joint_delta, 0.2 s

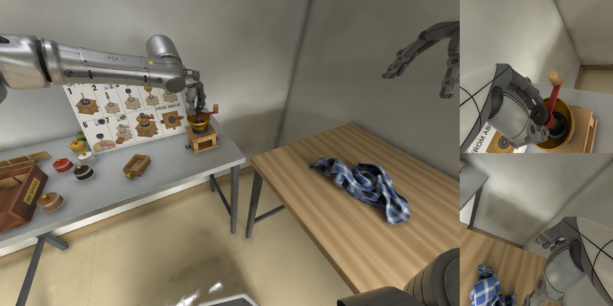R joints 84 120 -59 101 -69 76 -173, 442 -497 353, 0 0 -100, 100 0 0, 104, tips 9 -10 133, 25 112 135, 7 113 135, -11 113 131. L joints 105 41 -96 91 82 -47 52, 749 -1 173, -1 0 -100, -88 47 1, 35, tips 14 -25 134, 25 -76 135, 7 -76 135, -11 -43 70. Torso joints 586. Base. Camera 136 -17 491, 72 -13 -68, -18 -98 0

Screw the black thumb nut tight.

R500500500501500499500500t500500500i500500500r500500500 L538461453511425389807499t500500500i500500500m500500500r500500500 B500500500
